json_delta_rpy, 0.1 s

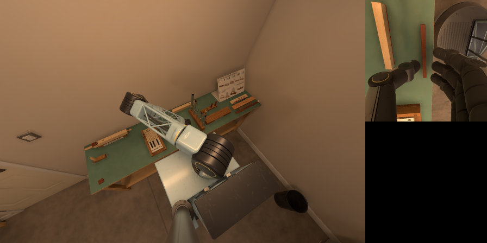R 400 -81 71, -6 1 -100, -100 6 6, 22, tips 0 -24 175, 30 21 178, 0 21 178, -30 22 178. Base. Camera 0 172 1229, 45 -24 -86, -47 -88 0

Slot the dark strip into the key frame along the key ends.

{"arm": {"position": {"x": -0.9, "y": -0.4, "z": -7.0}, "rotation": {"roll": -0.2, "pitch": -0.3, "yaw": 0.3}}}
